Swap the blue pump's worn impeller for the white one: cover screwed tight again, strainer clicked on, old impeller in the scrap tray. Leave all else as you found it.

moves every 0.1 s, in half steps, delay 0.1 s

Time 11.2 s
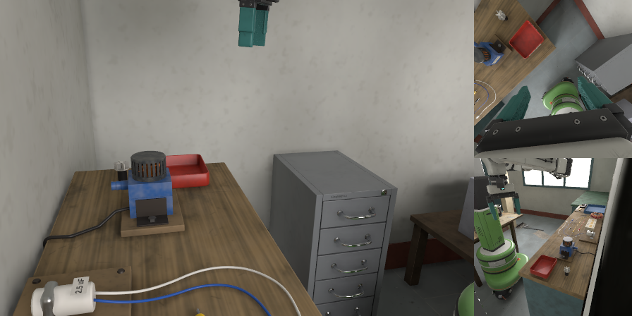C519 R509510466495600500529502596094e491462387

hold
R497504493500500502500
R489510483499498504500
R477520462500496510500
R466530441501492516500
R455540423501490525500
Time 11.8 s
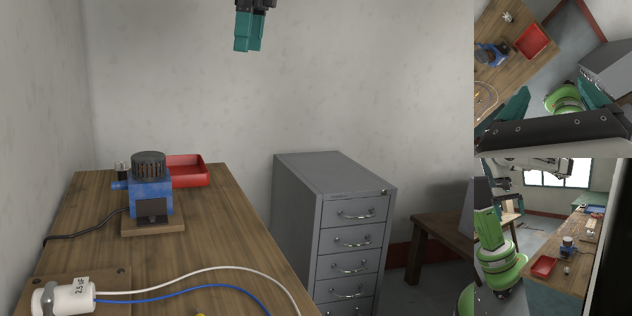C519 R505513461490599499527503596094e491462383

R448546411501488531500
R445548404502486537500
R444546402503484542500
R441546403505484542500
R441546403505484542500
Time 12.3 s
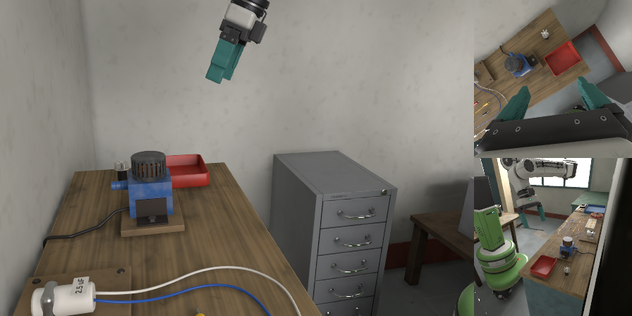C519 R491526437459591499513507599094e499465359

R441548405508486541500
R442550408508488539500
R445550414507490534500
R448548427504492528500
R459540446504494519500
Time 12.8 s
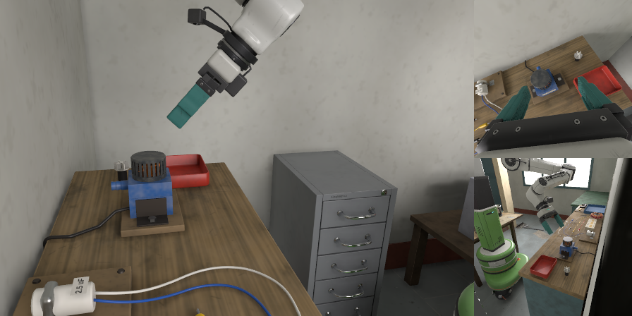C519 R475539414432573499500502600094e515470336

R471528465501496513500
R483516482501498506500
hold
hold
hold
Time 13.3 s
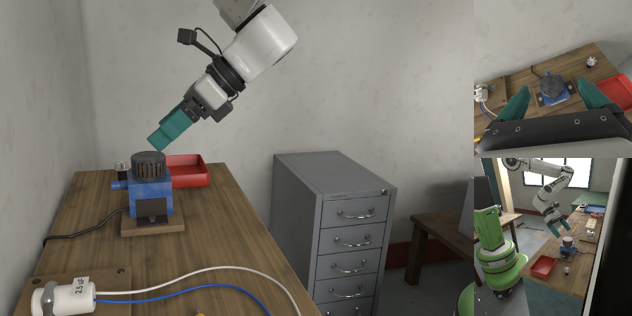C519 R469544407426567498498500600094e521473331

R493512496500500500481
R483528492
R475542491500498500500
R471546494
R476546497500498500500
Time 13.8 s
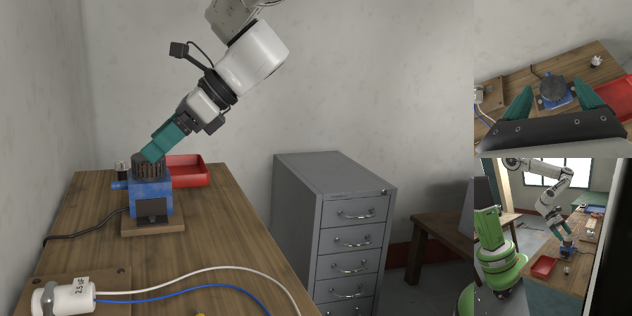C519 R465551406426567497497500600077e521476332

R484538497
R494520499
R498506500
hold
hold
R502500500500500500471
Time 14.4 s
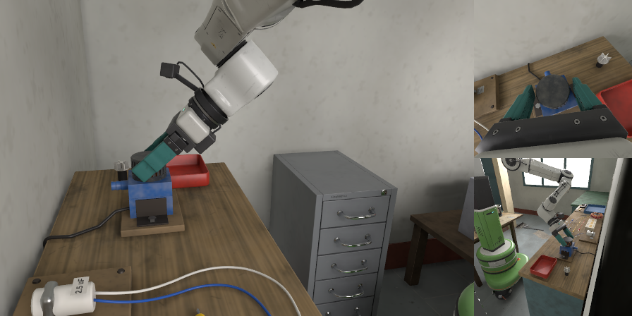C519 R462557405426567497496500600075e520480334

hold
hold
R500498500
hold
hold
R500496500
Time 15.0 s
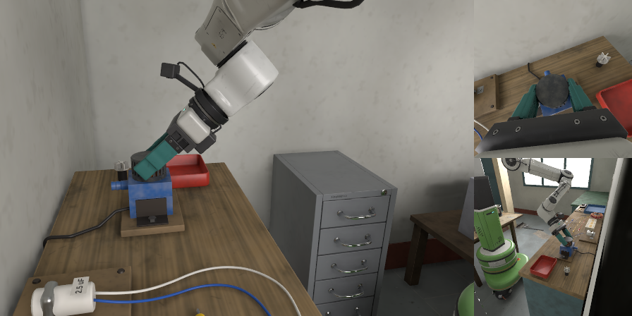C519 R463557405426568497496500600057e521480334

R500484500
R500466500
R506446501
R516432503
R545446512500502500500
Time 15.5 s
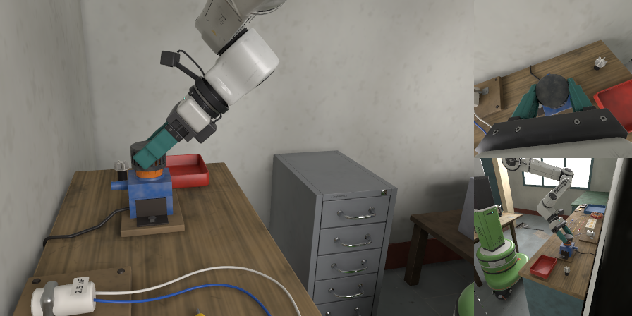C519 R463551406426567497496500600057e520476332

R571474520500506500500
R585522525500510500500
R583564524500510500500
R565596520500510500500
R544608514500512500500
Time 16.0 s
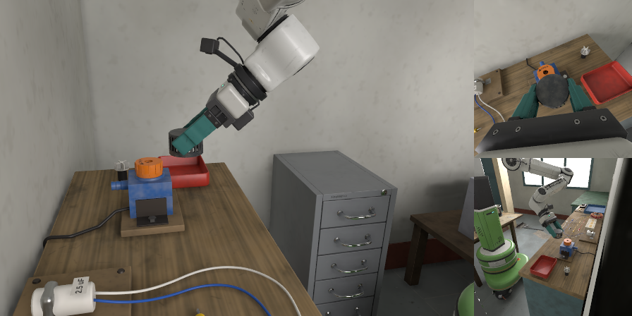C519 R480550410426568502502500600057e522479331

R525600507500510500500
R515582505500508498500
R507558504
R502536500
R500516498
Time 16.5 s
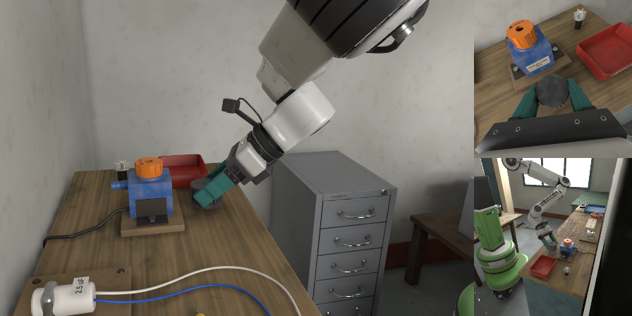C519 R487573412427568507510500600057e525491335

hold
hold
hold
R500498500500500500516
hold
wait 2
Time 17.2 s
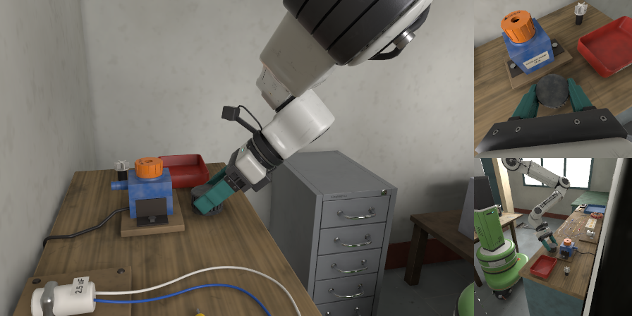C519 R487575412427568507510500600057e526492335

hold
hold
R500494500
R500482500
R500466500
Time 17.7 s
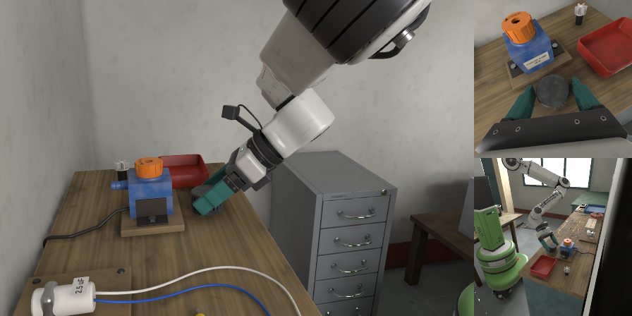C519 R487574412427568507510500600073e526492335

R500456500
R500452500500500498500
R498450500499500494500
R492452498501498486500e488456491
R488456497501496478500e481446494
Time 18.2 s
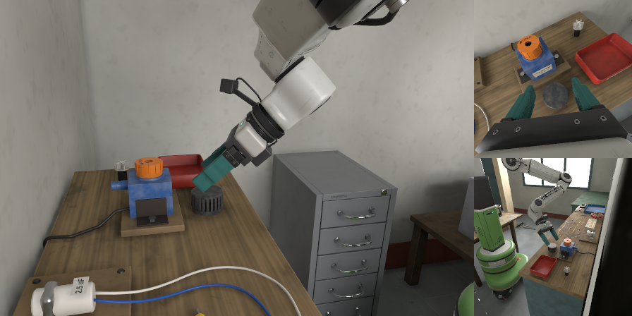C519 R487563412429570507510500600073e523485333

R485460495500496469500e476434497
R481464494500496463500
R475468493501494459500
R471474492501494459500
R467480491501494459500
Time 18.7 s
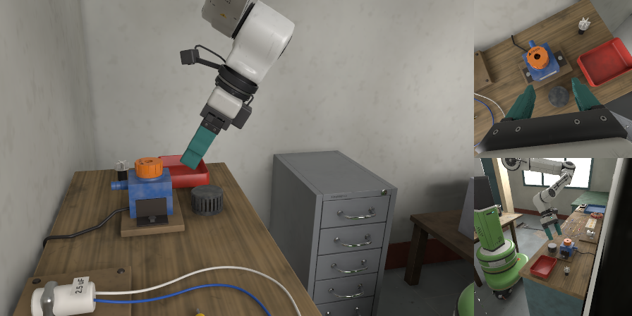C519 R482553410453588504504498600073e517467333

R463484490499494457500
R461488490499494459500
R461492490500494461500
R462498488499494465500
R459506489500496471500
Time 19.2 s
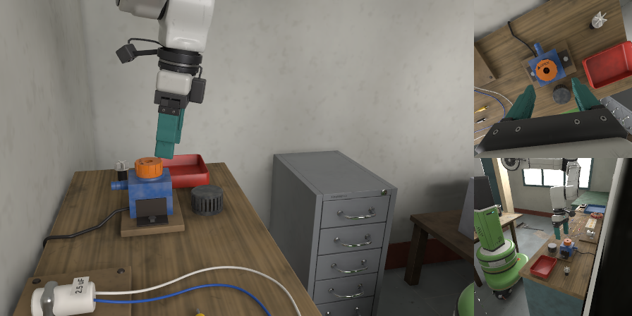C519 R472550407487599501498499600073e511457338

R465518492500496480500
R477532493498498489500
R489538496
R494536499500500500500
R498524500
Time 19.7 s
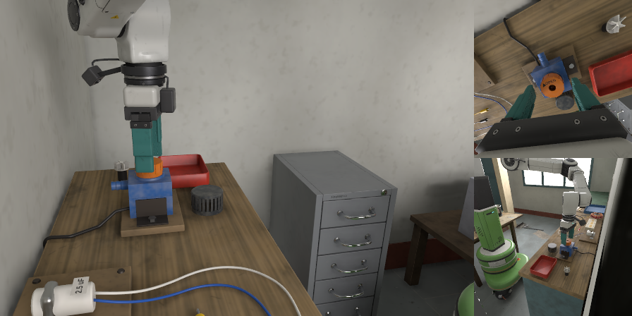C519 R465557406500600500496500600073e508464343

R500512500
hold
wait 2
R502498500500500500460
R502498500500500500460
R500500500500500500460
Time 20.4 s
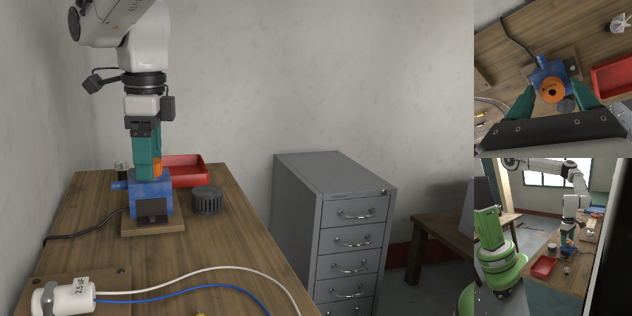C519 R465559406500600500496500600073e508466344

hold
R500500500500500500468
hold
hold
hold
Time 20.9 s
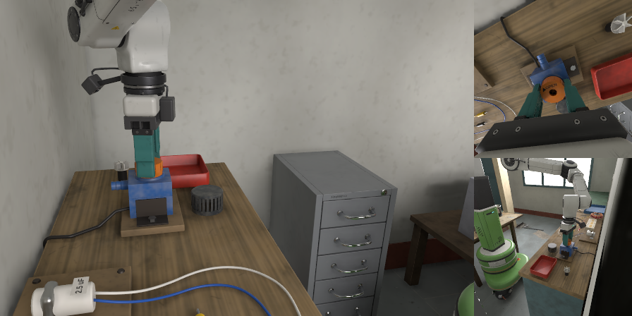C519 R465559406500600500496500600043e508466344

R500498502500490500500
R500498502500472500500e498494502
R500498502500446500500
R500498502500422500500
R500498502500402500500e502506498
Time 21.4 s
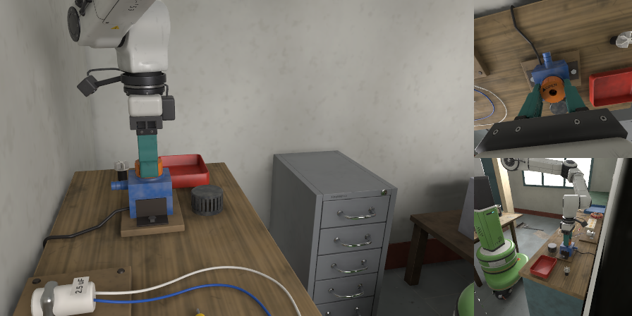C519 R465559406500600500470500595043e508466344

R500498502500392500500
R500498502500386500500e502506498
R500498502500384500500
R502498502500384500500e502510500
R502498502500384500500
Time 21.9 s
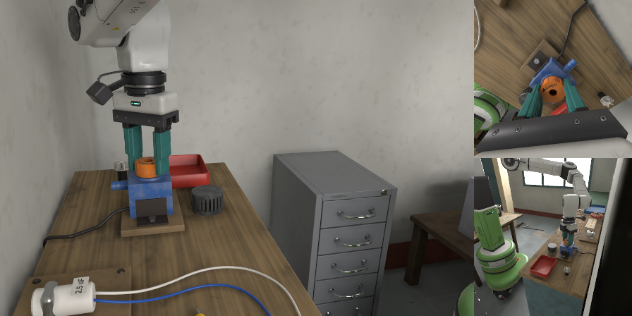C519 R465559406500600500404500527043e509468343

R502498502500384500500e502510500
R500498502500384500500
R502498502500384500500e502510500
R502496502500384500500
R502496502500386498500e505508497
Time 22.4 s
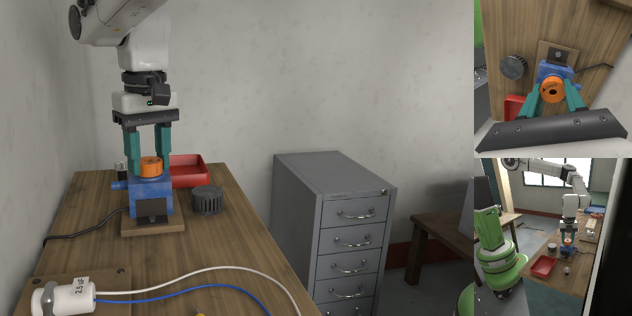C519 R465559406500600500429500430043e510471343

R502496502500386500500
R502496502500388500500
R502494502502392500500e507516497
R502494502502408500500
R500494500500428500500e502506498
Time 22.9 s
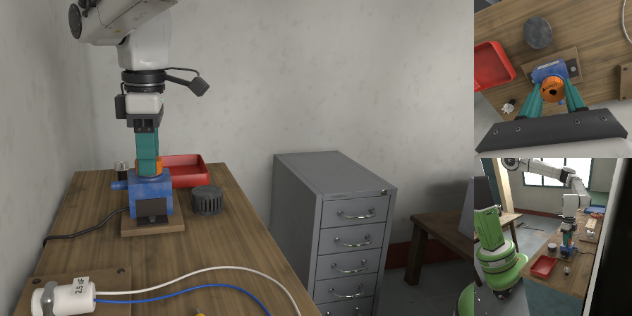C519 R465558406500600500520500402043e511475342

R500498500500454498500
R500498500500478500500
R500500500500494500500
R500500500
hold
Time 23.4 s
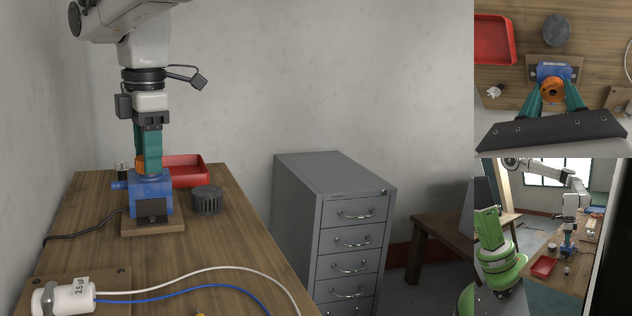C519 R465558406500600500547500412043e512476342

R502496500
R502486500
R501474496500502500500
R504468482500510500500
R509472467500520500500e516474473
R515484452500540500500e524476466
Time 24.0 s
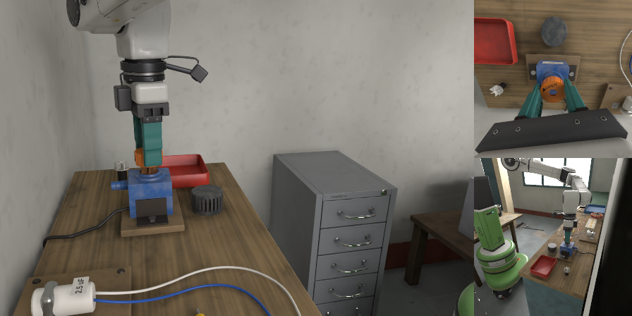C519 R465554404500600500544500410043e512474340

R516498444500560500500e531482462
R517510442500578500500e532490464
R517518442500588500500e532492468
R516526446500594500500e528500475
R515532450500594500500e525502479
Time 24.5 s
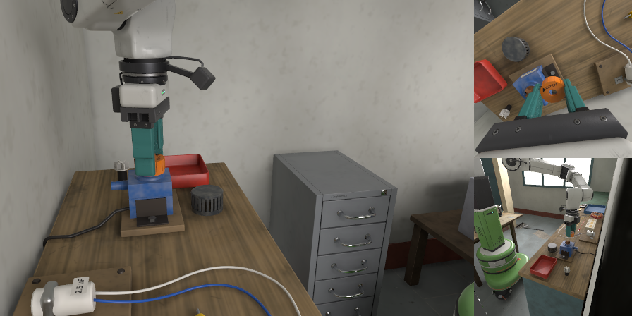C519 R469554391500600500488500401043e520469331

R511542457500594500500e520504484
R510546461498594500500
R509552469498592500500
R507556477500586500500
R505558485500568500500e503524505
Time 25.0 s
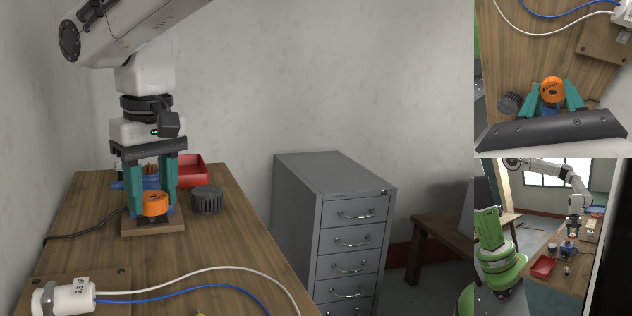C519 R472565380500600500418500443043e525472327

R502556490500548502500e498520508
R501544496500526500500
R500530498500510500500
R502514500
hold
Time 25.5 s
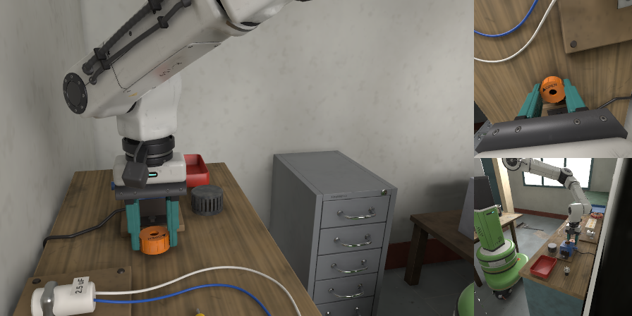C519 R472578377500600500402500478043e525478329

hold
R500500500500502500514
hold
R500500500500500500500
hold
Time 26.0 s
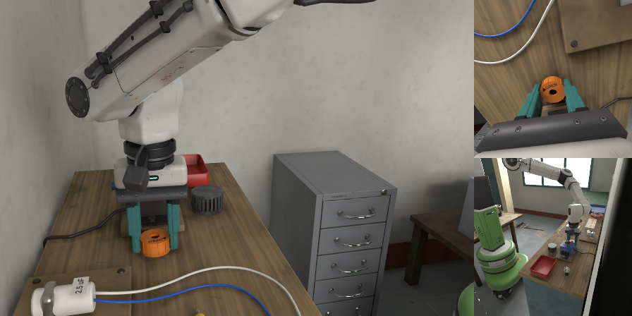C519 R472578377500600500402500479043e525478329

hold
hold
hold
hold
R500490500
R500478500
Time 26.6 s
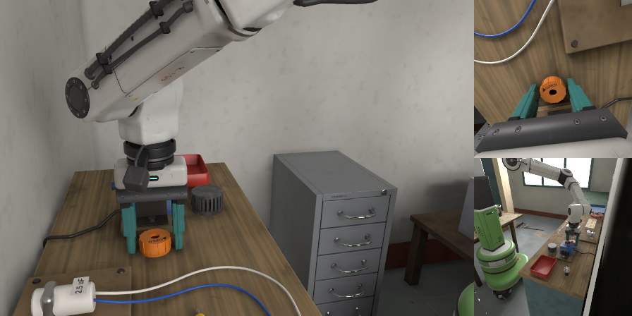C519 R473578377500600500402500479057e525478329

R500462500500502502500
R500452502500506502500
R497444503496516507500
R494444511495530515500
R490444516489546524500e493440492
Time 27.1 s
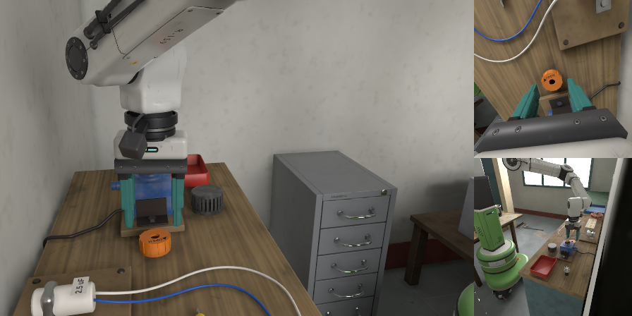C519 R472567378496600498401495487057e526472326

R487448522481562531500
R485452530474572535500
R484456535468574534500
R483460541462572533500
R482466545456570533500
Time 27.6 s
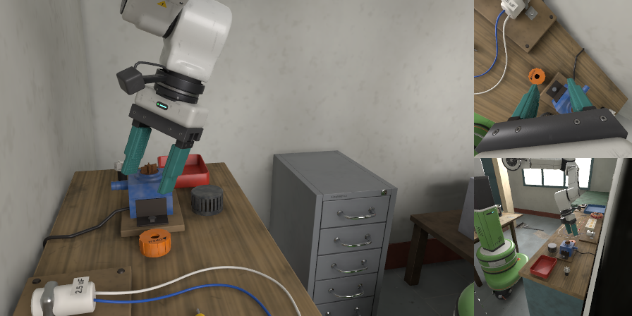C519 R468554385464593490416472547057e522457327

R483472550452566533500
R483478552449562530500
R482486555447554525500
R484496556452544522500
R489510549464530517500
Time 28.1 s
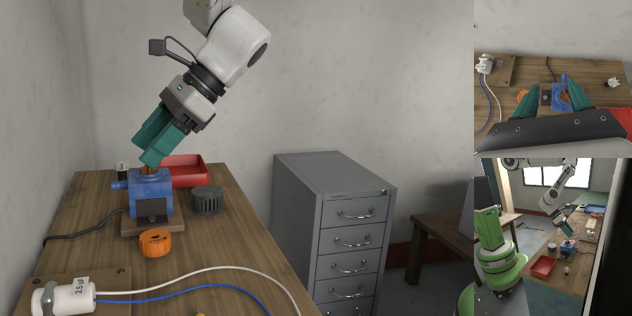C519 R464549398433572483464488592057e507451344

R494524538477516509500e464530562
R495534523489508504500e478530544
R498534510
R500524500
R502512500
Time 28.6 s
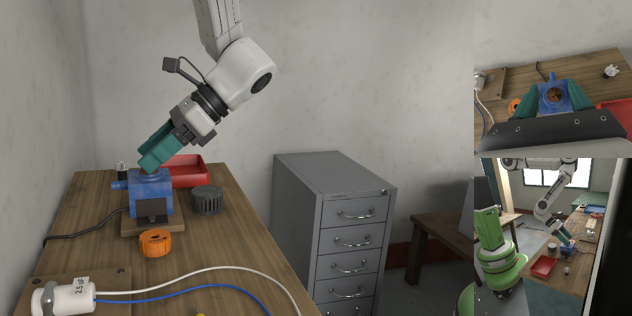C519 R463556405426565481475500597057e499457358

hold
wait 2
R500498498500500500460
R500498498500500500460
R500500500500500500460
hold
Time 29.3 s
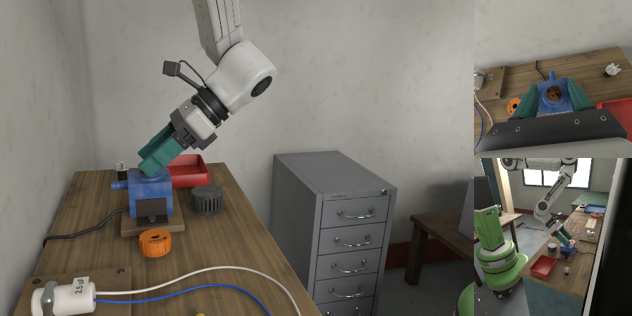C519 R463556405426565481475500597056e499459358

R500500500500500500467
hold
hold
hold
R500492500
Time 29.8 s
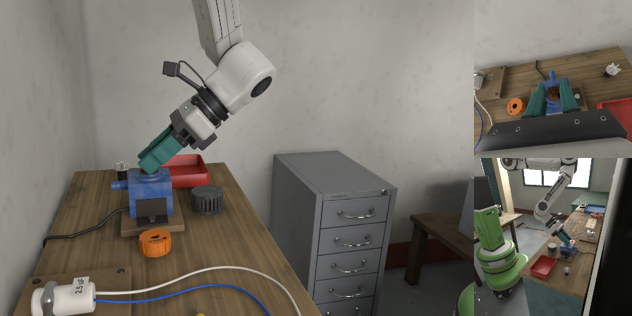C519 R463557405426565481475500597029e499459358

R500478500
R500464500
R500454500
R501458513500504500500
R505470532500510500500
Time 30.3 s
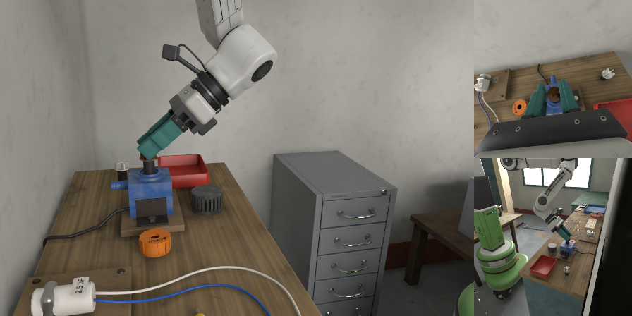C519 R463549405426565482476500597029e499453357

R509486561500520500500
R512498588500534502500
R516510606500546502500
R519520612500552500500
R518530606500552500500e481510551
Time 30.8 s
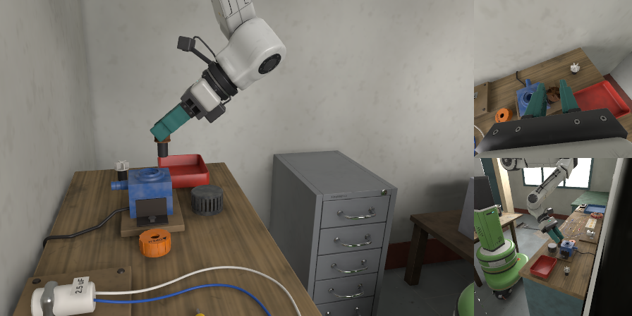C519 R466548426424564502503500600029e496452364

R516540596500550500500
R515542573500540500500
R511536545500528498500
R506522522500516498500
R502510509
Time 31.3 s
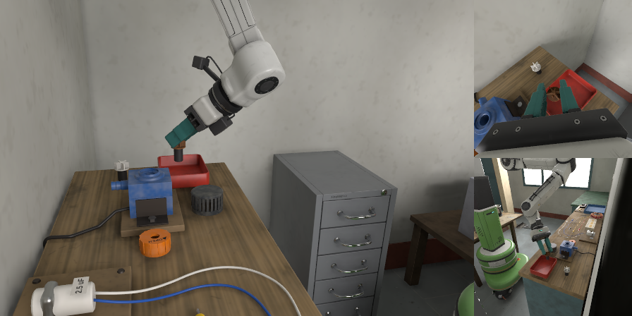C519 R470557445429565529538500593029e493456375

hold
hold
hold
R500508498
R500520498
R500530500
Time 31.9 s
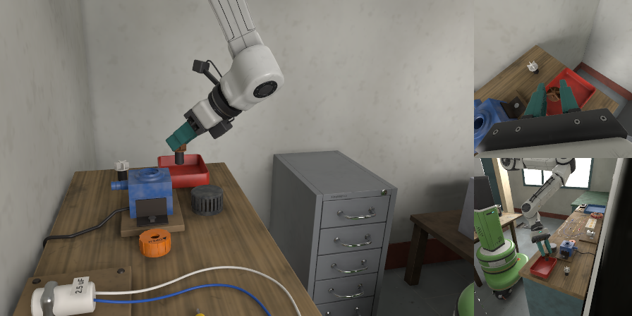C519 R470559445430565529539500592029e493457375

R500534500e506540491
R500532500e510546482
R500526500e510538484
Re506520491
R500504500
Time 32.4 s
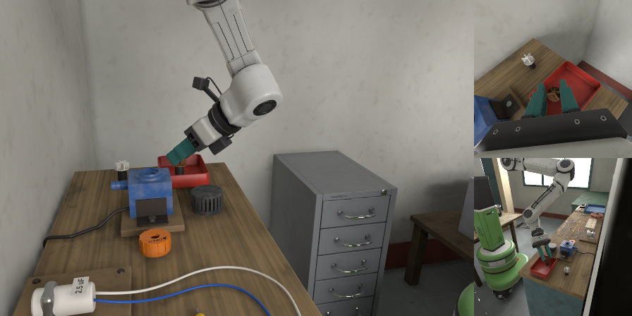C519 R469567445430565529539500592029e494467373

R502500498
hold
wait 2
R500500500500500500520
hold
hold
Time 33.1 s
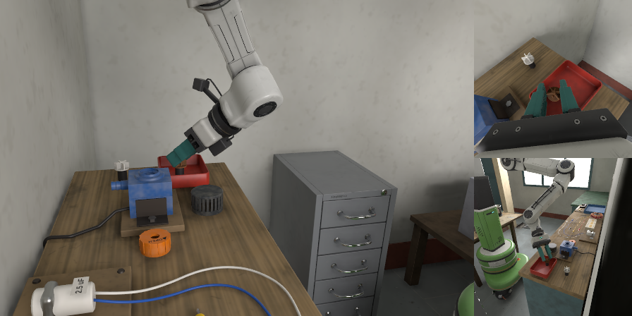C519 R470567445430565529539500592029e495468372

hold
hold
hold
R500496500
R500486502
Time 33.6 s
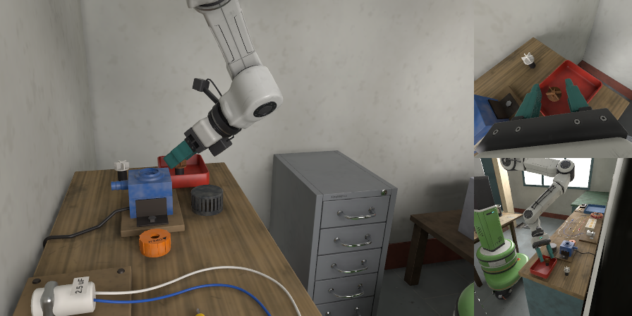C519 R470567445430565529539500592049e495468372

R498474502
R486466497
R465462492502500502500
R437470490
R411480487502500502500
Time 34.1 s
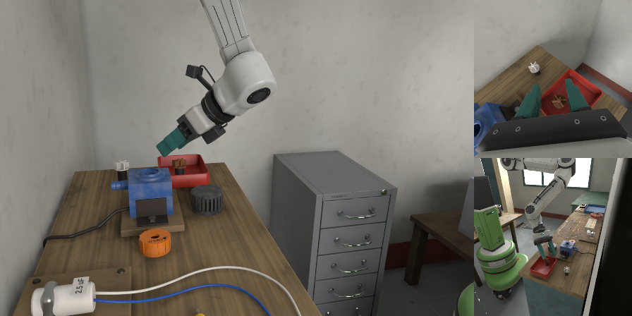C519 R465560444429564530539500592049e494462371

R405492484501498504500
R417500484
R441506489502500502500
R460506493
R482504496
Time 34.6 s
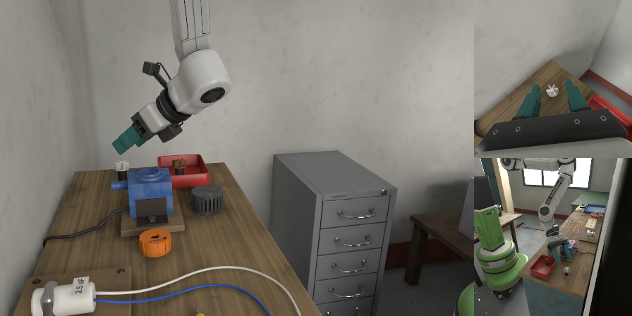C519 R444559441428562530538500592049e494458371

hold
hold
R498508502
R494518501
R489528502
R487532503
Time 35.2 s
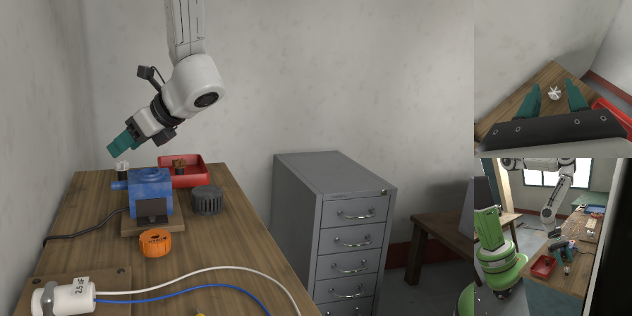C519 R442562441428562530538500592049e494460371

R489528504
R495522503
R500512500
R500504500e503510495
hold
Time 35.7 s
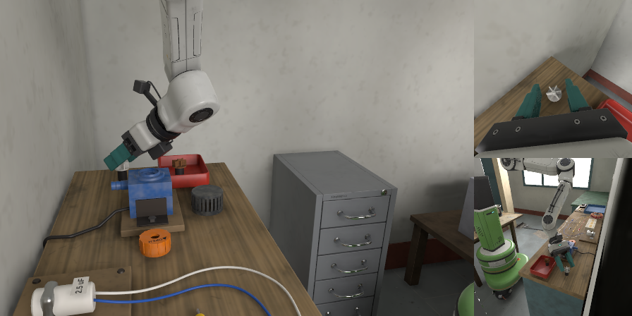C519 R440568442428562530538500592049e494466373

hold
hold
R502500500500502502466
hold
R500500500500500500500
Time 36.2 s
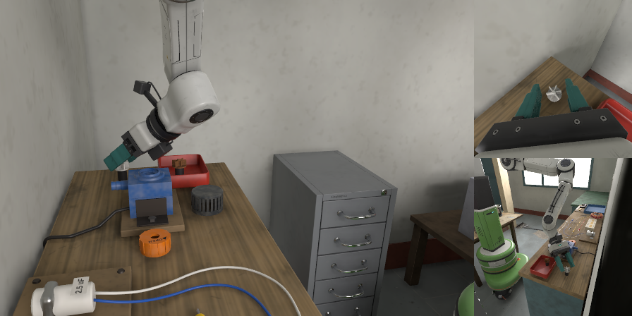C519 R440568442427562531539500592049e494466372

hold
R500498500
hold
hold
hold
R500490500
